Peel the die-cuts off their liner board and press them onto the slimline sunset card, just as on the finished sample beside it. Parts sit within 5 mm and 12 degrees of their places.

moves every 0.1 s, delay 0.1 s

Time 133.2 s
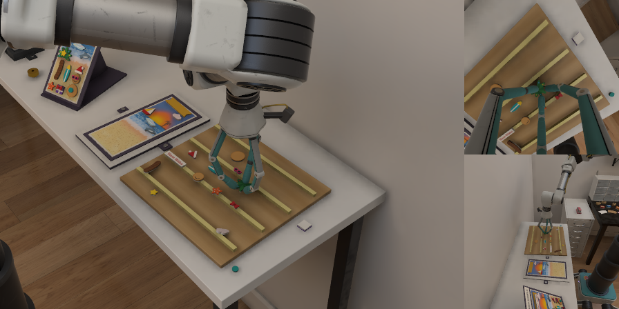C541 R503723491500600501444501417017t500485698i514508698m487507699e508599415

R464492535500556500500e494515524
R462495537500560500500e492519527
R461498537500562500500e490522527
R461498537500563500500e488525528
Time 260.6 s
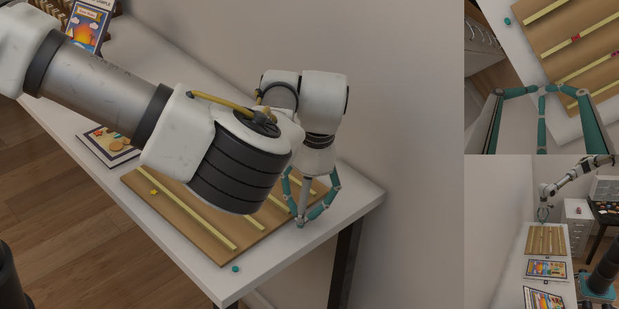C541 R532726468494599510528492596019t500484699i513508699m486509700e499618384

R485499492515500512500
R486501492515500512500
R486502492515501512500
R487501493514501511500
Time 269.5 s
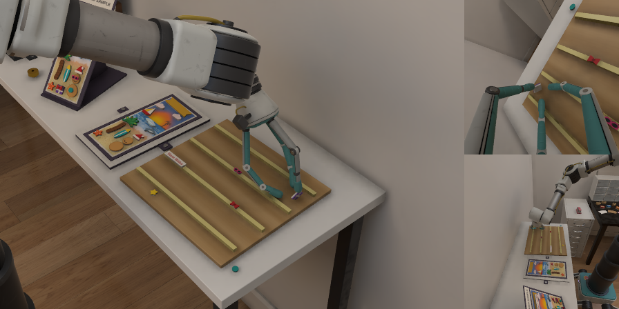C541 R528726488540580456446559560034t500476699i519511699m480512699e494623440

R494499505
R494500505501500500500
R494500505501500501500
R495499505502500501500
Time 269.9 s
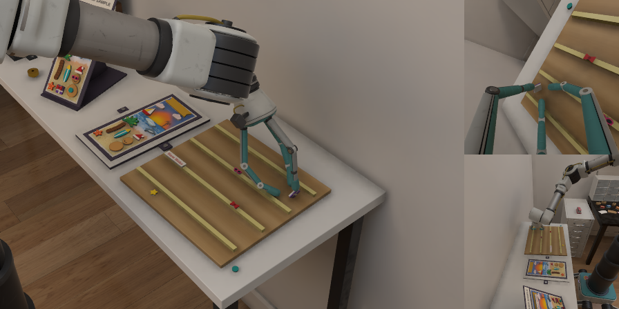C541 R527726490540581457446559560034t500475699i519511699m480512699e494623441

R495499505502500502500
R495498504502500502500
R495498504503500503500
R495498504504500503500t500499500m499500500
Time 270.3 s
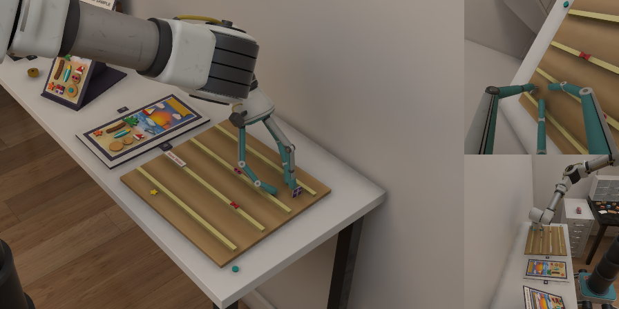C541 R526726491538583459445556561034t500476699i519511699m480512699e494623440

R495498504504500504500t500500501m500500501
R495498504505500505500
R494498504506500506500m501500500
R494498505508500507500t500502500i501500501m501500500
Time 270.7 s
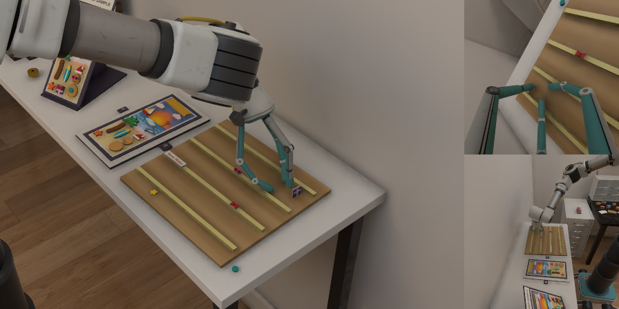C541 R524726493534586463442551564034t500476700i519511699m480512700e495622437

R494498504510500508500
R494499505512500510500
R494499504513500512500
R494500504514500513500
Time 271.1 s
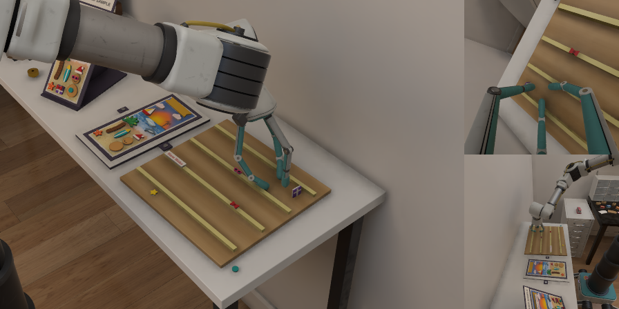C541 R522727495526593472438538569033t500477700i520511700m480512699e498621430

R495500503514500513500
R496499503513500512500
R496498503512500510500
R497498502509500507500
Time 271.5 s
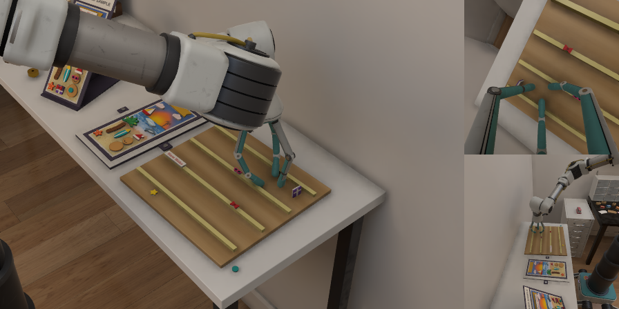C541 R520727497512598487434518573033t500477700i520511700m480512699e500620421

R498498502505500504500
R498498500
hold
hold
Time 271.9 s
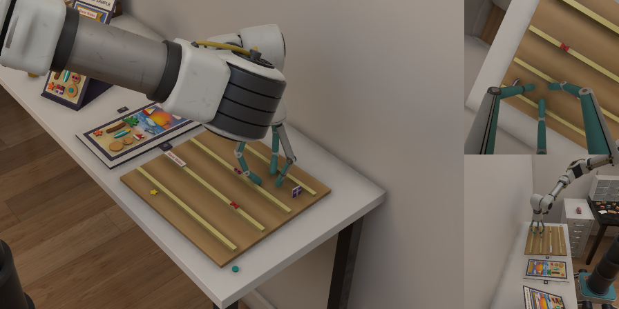C541 R519727498508599493433511574033t500477700i520511700m480512699e501620419

hold
R499493500e503494500
R501488500501500501500
R511484499504500504500
R522485495508500508500
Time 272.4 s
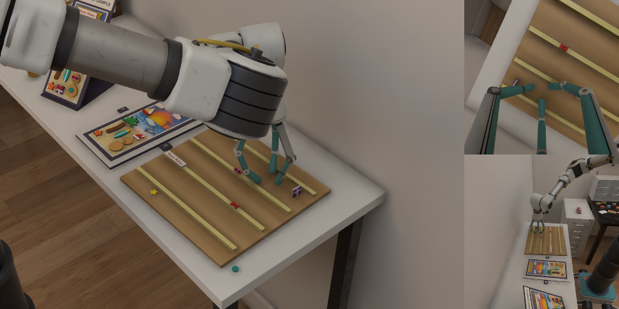C541 R519725498507600493433510574033t500477700i520511700m480512699e502618418

R528488487512500512500
R528490479516500514500
R526494475517500515500
R525498476517500514500
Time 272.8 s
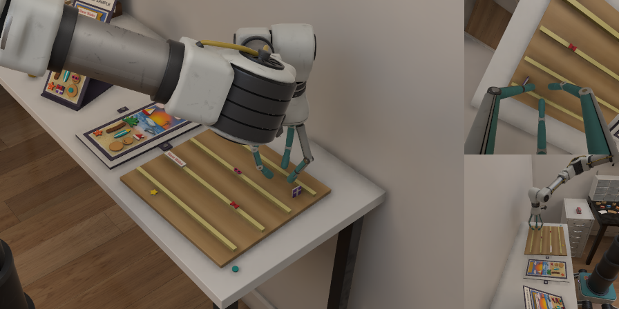C541 R527722495494600506433492574033t500477700i520511700m480512699e503616407

R519505483514500512500
R512511490510501508500
R504513496
R499512499502500502500
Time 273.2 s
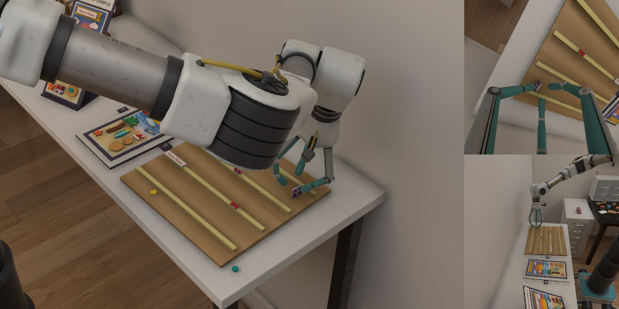C541 R532724490482596521436473572033t500477700i520511700m480512699e502617402

R497508502
R497506502
R496503504
R495501505
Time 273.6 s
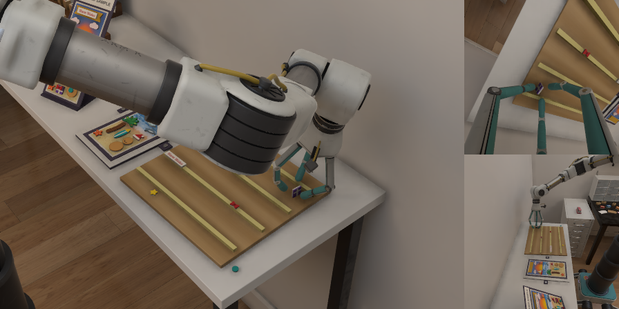C541 R532727490480596522436471571033t500477700i520511700m480512699e502619403

R493499505
R492499504
R491499503
R491499502
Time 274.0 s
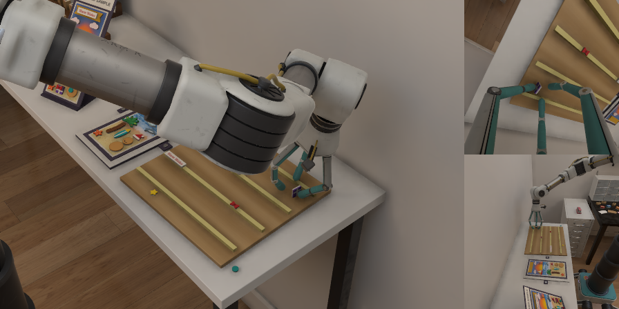C541 R531727492481596521436471571033t500477700i520511700m480512699e502619403

R490499502
R491499502
R491499502
R491499502
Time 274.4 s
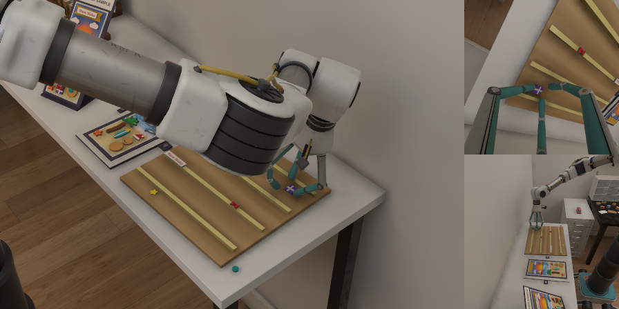C541 R528727492481596521436471571033t500477700i520511700m480512699e502619403

R494496501e501497498
R497493500e502495498
R499488500e503492497
R499485500
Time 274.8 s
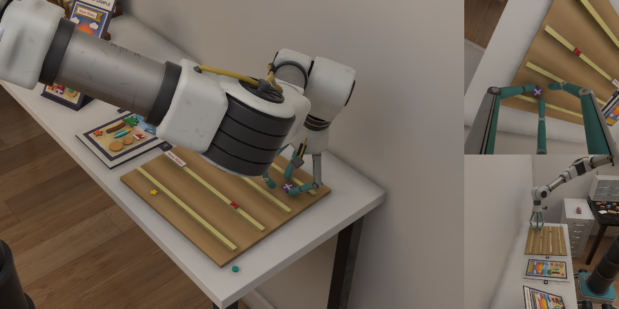C541 R527726493481596521436471571033t500477700i520511700m480512699e502618402

R499486500498496497500
R499490501496491494500
R498494502491481487500
R498496503487474482500
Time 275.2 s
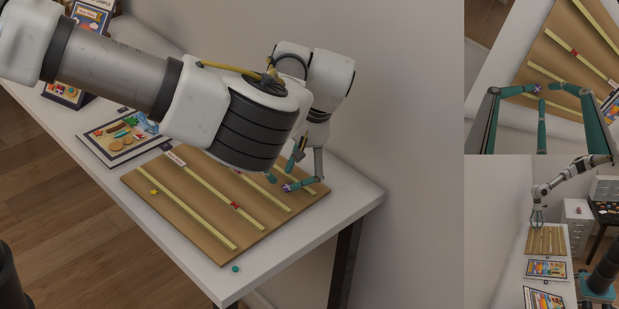C541 R527723492483597518431475568033t500477700i520511700m480512699e503616403

R498497503486474482500
R498497502489479486500
R498498501493488491500
hold
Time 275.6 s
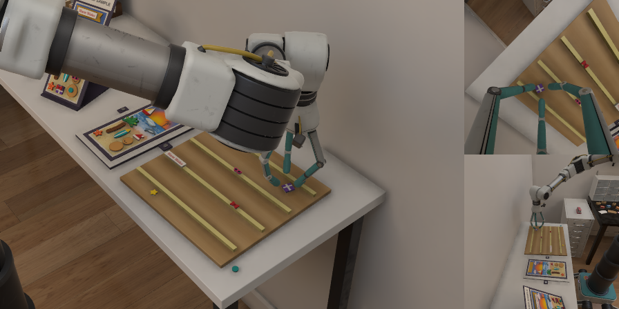C541 R528722492498600502413497549033t500477700i520511700m480512699e504615409

R499498500
hold
hold
R500503501500497500500t500503500i497499500m502498500
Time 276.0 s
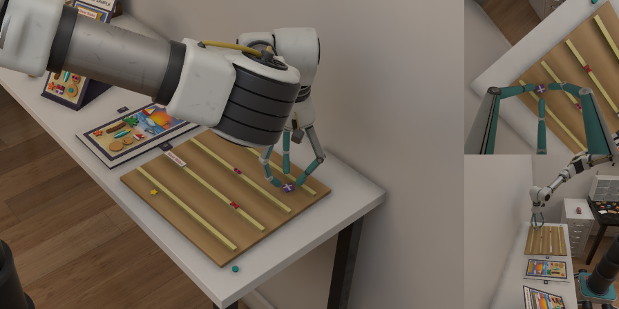C541 R528722492501600501412500547033t500477700i520511700m480512699e504615410

R501508502500494500500t500504499i495497498m504497499
R501512503499492500500t500508498i489494497m510494497
R502513503499492500500t500501500i498499500m501499500
R501511502500494500500t500498501i503502501m498501501
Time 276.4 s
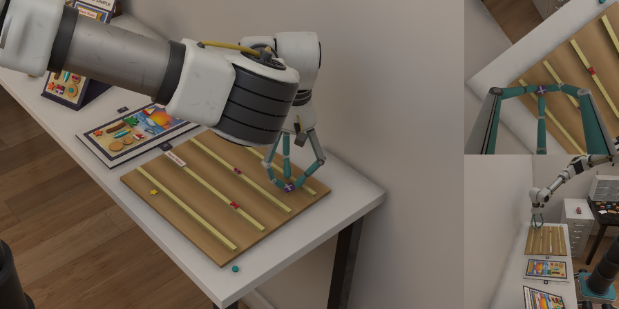C541 R529726493500600500408500540017t500484698i512507698m487507698e503616412

R500509501
R499506500
hold
hold
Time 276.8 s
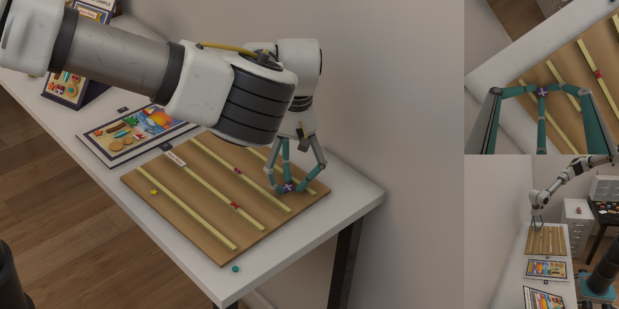C541 R529728493500600500407500538027t500480700i518510699m483509699e503617413

hold
Rt500503500i498499500m502499500
Rt500505500i496498500m504498500
Rt500505500
R499499500t500505500i496498500m504498500
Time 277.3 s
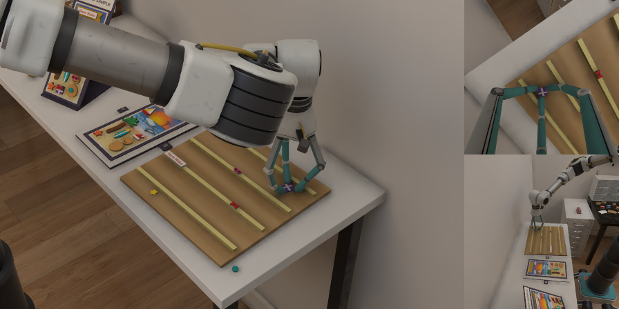C541 R529728493500600500407500538020t500484700i515509700m486508700e503617413

Rt500503499i497498499m503498499
Rt500507497i491495497m508495497
hold
Rt500507498i491495497m509494497
Rt500505499i492495497
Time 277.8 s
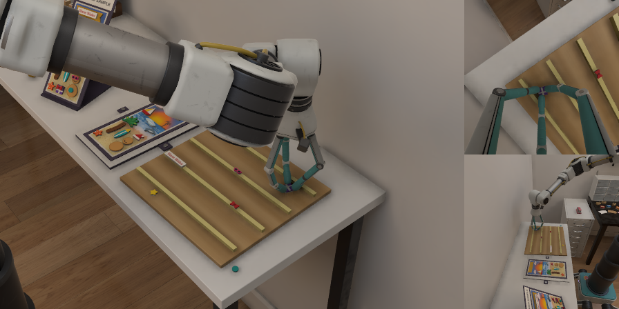C541 R529728493500600501407500537013t500489698i512507699m489507698e503617413

Rt500506499i491494497m509495497
Rt500507498i489494496m510494496
Rt500508498i488493496m512493496
Rt500509497i487492495m513492495
R499499500t500510496i485491494m514491494
R499497500
R499493500
R499488500
R495484502500498499500
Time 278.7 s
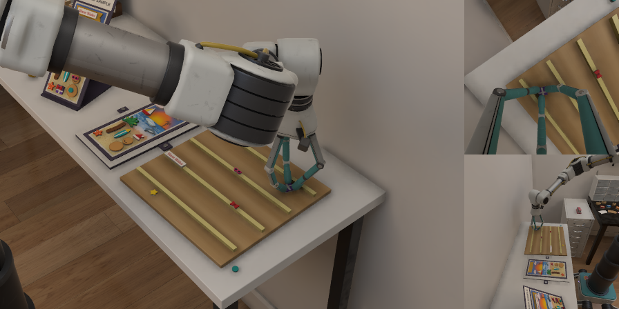C541 R529727493500600500407500538013t500489698i512508699m489507699e503617412

R488483504500494500500
R474485510499486500500e503492501
R456488517499477500500e502494506
R440491523500469500500e501497511
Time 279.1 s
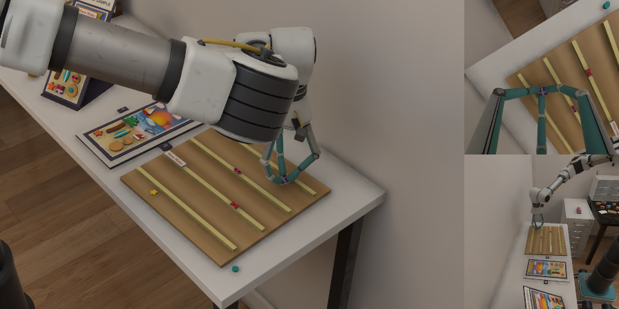C541 R523722495500600500403500526013t500489698i512508699m489507699e504615412

R431493526500464500500e499500516
R427495527500462500500e497502520
R425497527500460501500e496503526
R425498528500460501500
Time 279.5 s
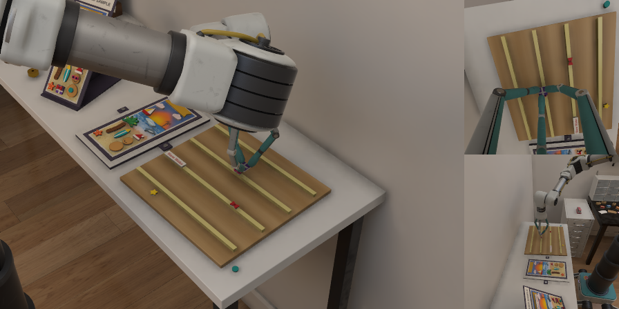C541 R501721504501600500401501485013t500489698i512508699m489507699e503615418

R425499528500460501500
R425499528500461500500
R425499528500461500500
R425499528500460500500
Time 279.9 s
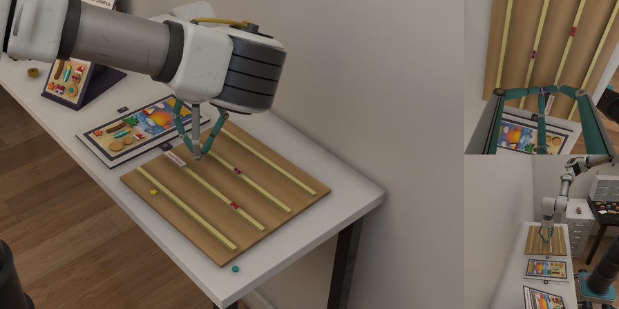C541 R477721513500600500417500445013t500489698i512508699m489506699e500617430

R425499528500460500500
R425499528500460500500
R425500528500460500500
R426501528500461501500
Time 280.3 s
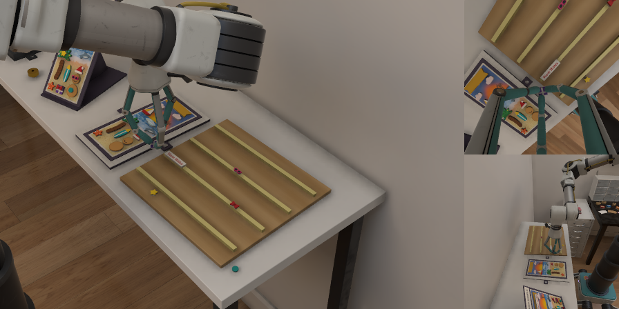C541 R454721522500600500449500414013t500489698i512508699m489506699e494618446

R428502527500462501500e471500551
R437504524500467501500
R451505518500474500500
R468505512501483500500
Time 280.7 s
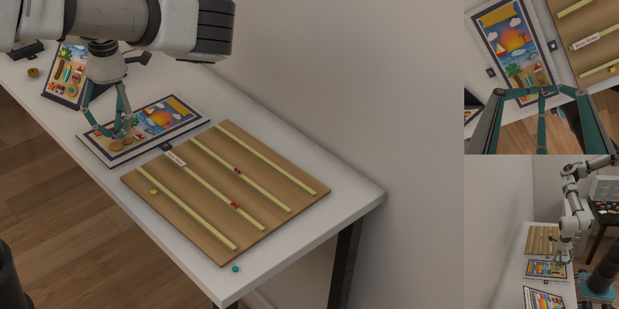C541 R433722530499600500485500401013t500489698i512508699m489506699e485619461

R483503506
hold
hold
hold
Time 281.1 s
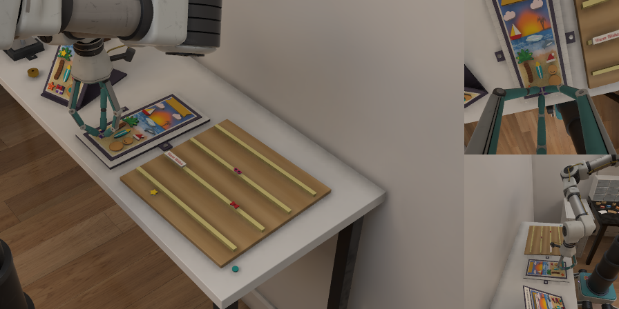C541 R429723531499600500492500400013t500489698i512508699m489506699e483619463

R499503501500499500500
R499506501
R499508501500498500500
R499508502500498500500
R499508501
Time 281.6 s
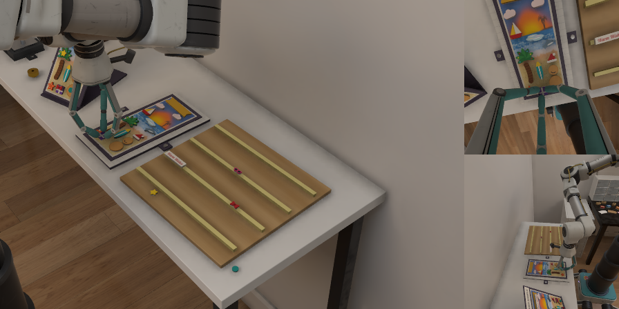C541 R429725532499600500494500400013t500489698i512508699m489506699e482620464

R499507501
R499505500
R499503500m515491494
Rt500506498i490493496m511494496
